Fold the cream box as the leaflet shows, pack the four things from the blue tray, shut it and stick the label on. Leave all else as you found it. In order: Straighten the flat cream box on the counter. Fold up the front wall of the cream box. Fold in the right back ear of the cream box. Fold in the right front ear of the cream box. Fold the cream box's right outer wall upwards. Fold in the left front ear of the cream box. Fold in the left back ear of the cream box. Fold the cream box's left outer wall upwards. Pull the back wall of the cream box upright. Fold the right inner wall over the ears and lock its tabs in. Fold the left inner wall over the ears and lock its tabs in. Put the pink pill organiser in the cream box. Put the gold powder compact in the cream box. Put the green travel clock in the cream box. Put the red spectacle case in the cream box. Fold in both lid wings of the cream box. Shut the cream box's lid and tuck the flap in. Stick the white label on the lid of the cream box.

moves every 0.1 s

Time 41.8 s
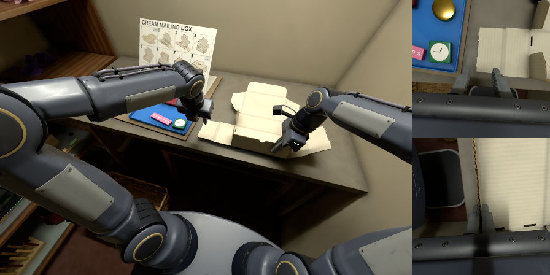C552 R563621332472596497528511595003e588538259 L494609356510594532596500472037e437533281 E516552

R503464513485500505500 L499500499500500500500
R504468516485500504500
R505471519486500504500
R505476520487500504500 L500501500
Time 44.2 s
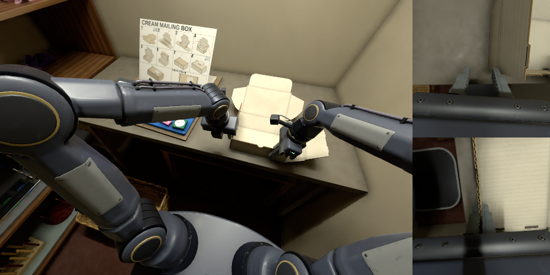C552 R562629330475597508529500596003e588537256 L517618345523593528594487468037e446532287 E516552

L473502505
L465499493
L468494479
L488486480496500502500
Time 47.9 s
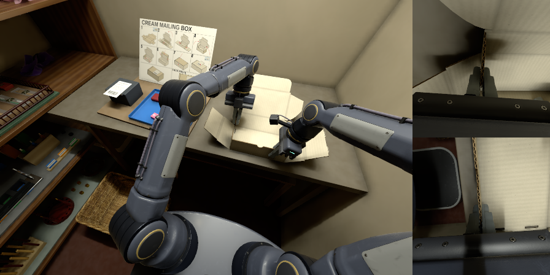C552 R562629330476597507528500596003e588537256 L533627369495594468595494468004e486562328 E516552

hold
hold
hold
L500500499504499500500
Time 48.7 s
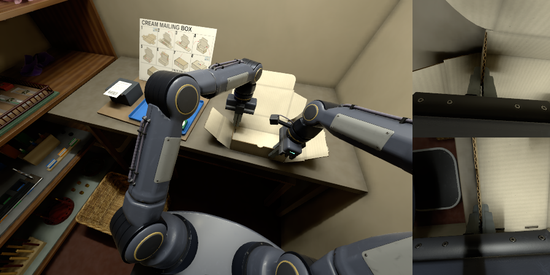C552 R562629330475597507528500596003e588537257 L533628367496600491597502474003e483552320 E516552

L501505494524491500500
L502506495524491499500
L501507495523492498500
L501507495522493496500
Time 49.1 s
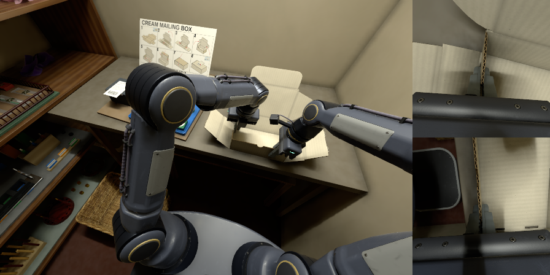C552 R562629330475597508528500596003e588537257 L534631365496596528599507489003e482542305 E516552

L500507496520495495500
L500507497518497495500
L499507497516498495500
L499506497512499496500
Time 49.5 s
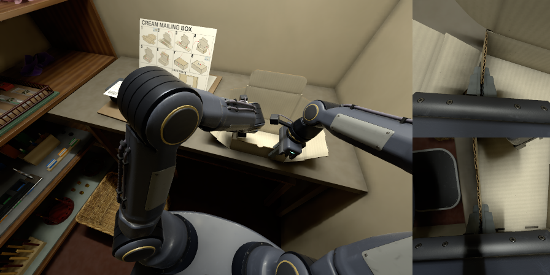C552 R562629330475596508529500596003e588537257 L534633364501585553600502494003e485537293 E516552

L499505497508500497500
L499504498504500498500
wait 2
R500501499499500500540
R500500499499500499540
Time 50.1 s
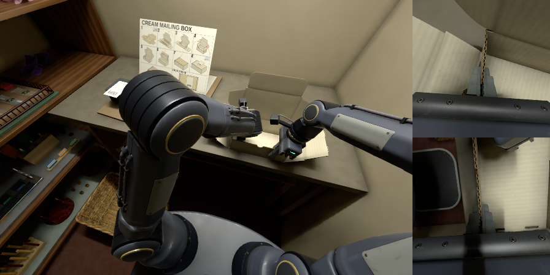C552 R562629330475596508528500596003e588537257 L534634364502582557600501494003e487537289 E516552

R500500499499500499540
R500500499499500500540
R500499500500500500540
R501495499500500500535
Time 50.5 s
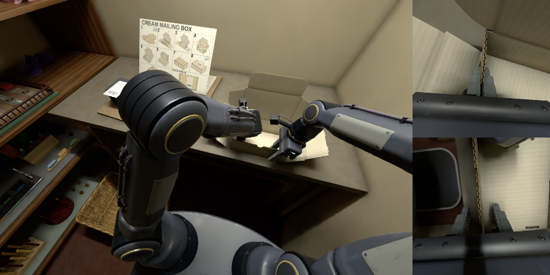C552 R562629330475597507528500596043e588537257 L534634364502582557600501494003e487537289 E516552

R507476498500502499500
R515457498501507499500
R525455498504520499500
R534462500507533498500
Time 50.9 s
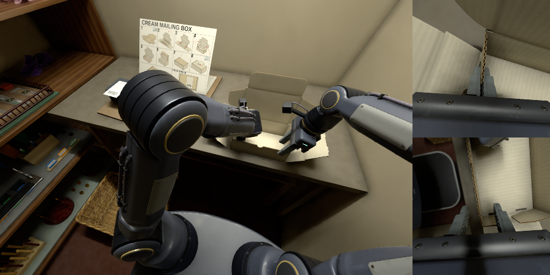C552 R569615330477597513542497591043e587535247 L534634364503582557600501494003e487537289 E516552

R541467502509543498500
R544472503509547498500
R549477503510548499500
R552483504511545500500
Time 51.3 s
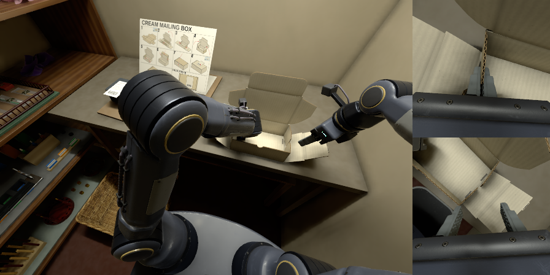C552 R588602331497593536589486543066e584534233 L534634364503582557600501494003e487537289 E516552

R555491506512540501500
R558498508513535502500
R559504508513532503500
R555510507513529503500
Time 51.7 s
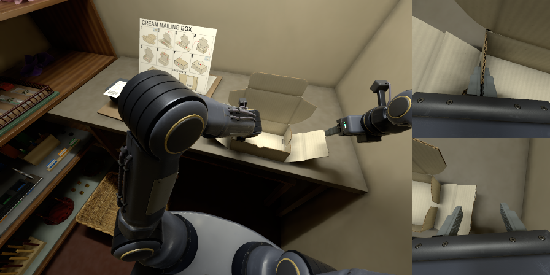C552 R614601335518586548598487487066e584534232 L534634364503582557600501494003e487537289 E516552

R540525506509521502500
R521540505505511501500
R504543505502504500500
R493535504
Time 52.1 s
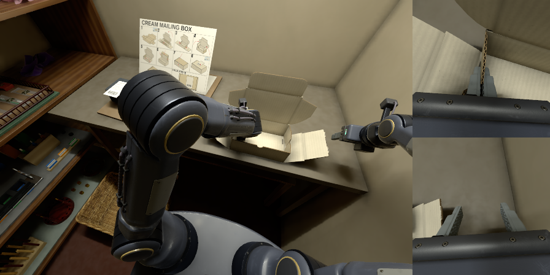C552 R625616337526582551594492466066e587535240 L534634364503582557600501494003e487537289 E516552

R479502507501498503500
R469472510502495506500
R463466512503493508500
R461474514503492510500
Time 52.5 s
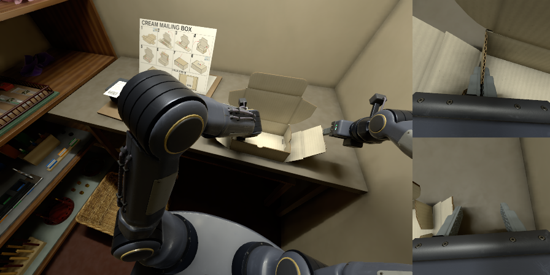C552 R614610341517582555596500471066e586534238 L534634364503582557600501494003e487537289 E516552

R463483514503492511500
R463488514503492511500
R461494514503493509500
R461498513503494508500
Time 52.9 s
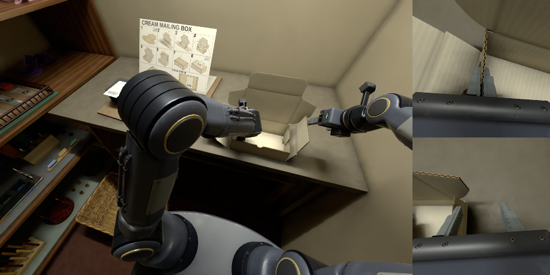C552 R598605348498581559597516482066e586534239 L534634364503582557600501494003e487537289 E516552

R464504512502496506500
R469510510501497504500
R474516507
R478520505500501499500
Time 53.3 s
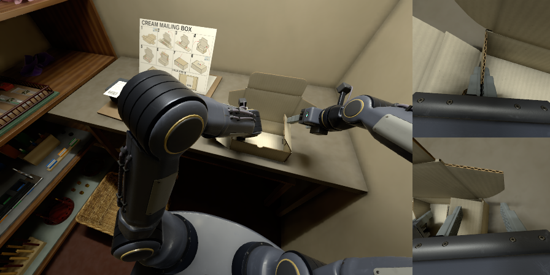C552 R585609352490579561597522487066e587535244 L534634364503582557600501494003e487537289 E516552

R485522502499502497500
R490522501499502497500
R496521499499503496500
R501518497498503494500
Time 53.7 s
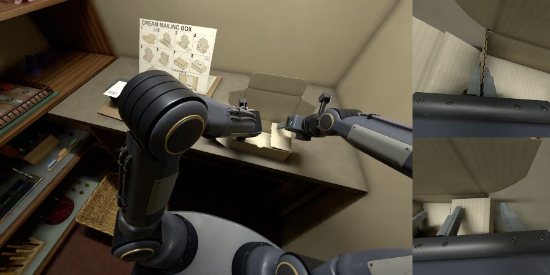C552 R580619353496580560597518483066e586535249 L534634364502582557600501494003e487537289 E516552

R505517496497504493500
R508514495497505493500
R510511494496505493500
R510509494496505493500
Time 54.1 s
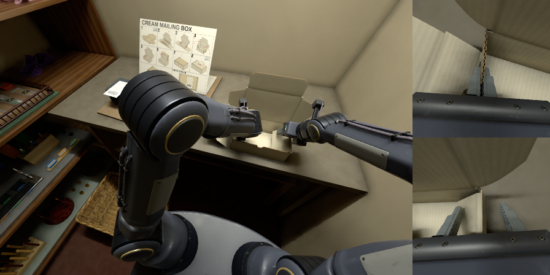C552 R583625351508582556597507476066e583534252 L534634364503582557600501494003e487537289 E516552

R506510496497505494500
R501512498498503496500
R499509498
hold
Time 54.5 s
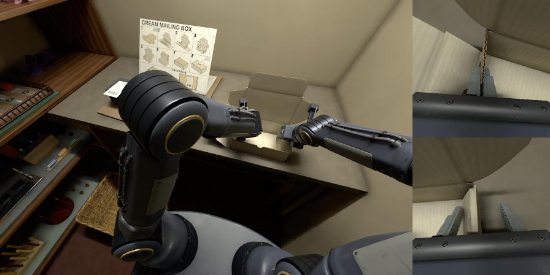C552 R585629350515583554596501471066e580534256 L534634364503582557600501494003e487537289 E516552

R500500499500500499500
hold
hold
R499499500500500500460
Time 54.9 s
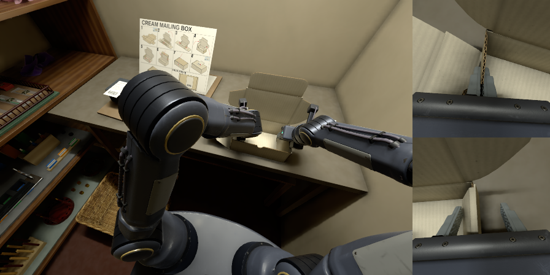C552 R585629350516583554596500472066e580534256 L534634364503582557600501494003e487537289 E516552

R499499500500500500460
R499498500500500499460
R498498500
hold
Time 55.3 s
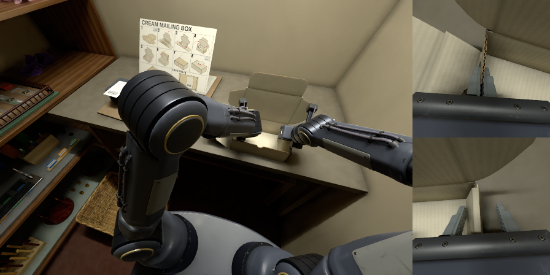C552 R584629351516583554596500472046e580534256 L534634364503582557600501493003e487537289 E516552

R499498500500501500460
R501498500500501500461 L498503500502499499500
R502498500
hold
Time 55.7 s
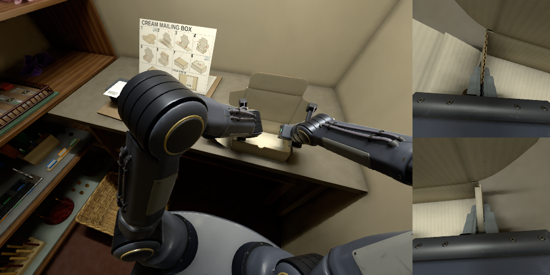C552 R583628351516583554596501471009e580534256 L534634363503582557600501494003e487537288 E516552

hold
R497504499500500499497
R496510500
R496513500
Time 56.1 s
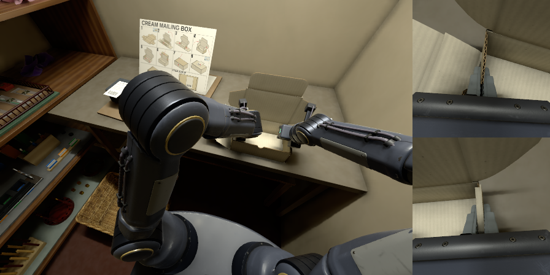C552 R583629352516583554596500472009e579534257 L534634364502582557600501494003e487537289 E516552

R496518500
R496522500500500500508
R497523500
R498514501
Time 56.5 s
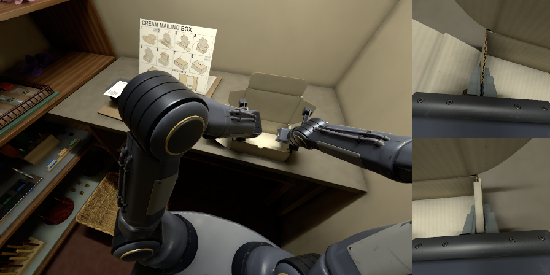C552 R583633351516583553596500472010e579535260 L534634364503582557600501494003e487537289 E516552

R498514501
R498514502
R498514502
hold
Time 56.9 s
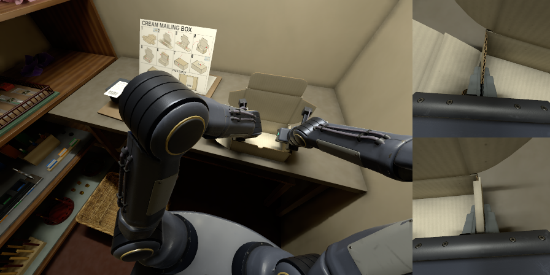C552 R583633351515584552596500472010e579535261 L534634364503582557600501494003e487537289 E516552

hold
hold
R498509503503501499490 L499501502501500499511
R498505503 L499499502
R498501503
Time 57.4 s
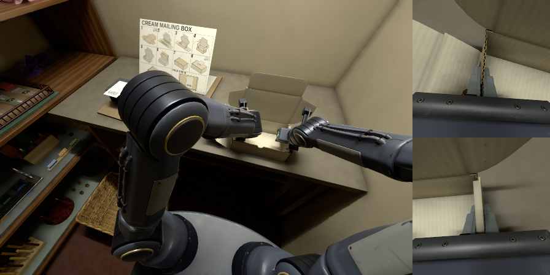C552 R582633351515585551596500472010e579535260 L533634364502582557600502494003e487537289 E516552

R498498503
L499500501
L500497498
L499482488
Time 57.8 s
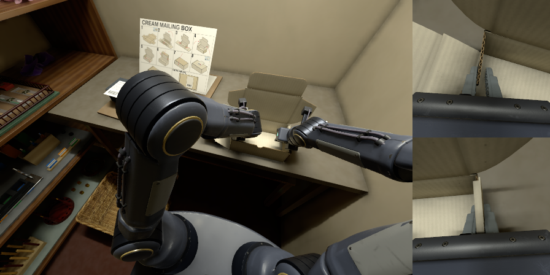C552 R582633351515584552596500472009e579535259 L534633363503582558600501494014e487536288 E516552

L498465477
L496454476
L492451482
L485453492
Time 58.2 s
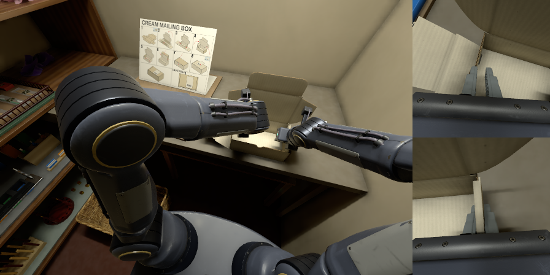C552 R582633351516584553596500471009e579535260 L532615355503581558600500494014e473531281 E516552

L478458500500501501500
L466477513500504502500
L456494524500506503500
L449501530500507504500
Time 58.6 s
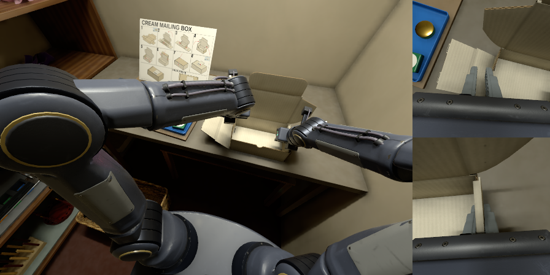C552 R582633351516584552596500471009e579535260 L518604360505582558599503488014e457530280 E516552

L449502529501507504500
L448503529501506503500
L453502527500506503500
L469501517
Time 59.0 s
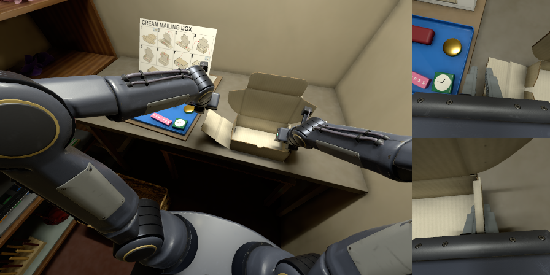C552 R582633351516584552596500471009e579535259 L496605372506582557597508478014e446531281 E516552

hold
L500499499501500501500
hold
hold
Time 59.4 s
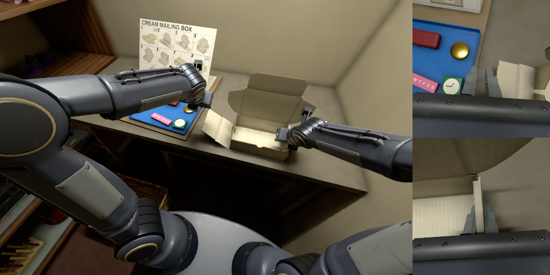C552 R582633351516584552596500471009e579535259 L493605374506581558597509477014e445531281 E516552

hold
hold
L492508503500500500540
L485517508500500499540
L483521509500500499540
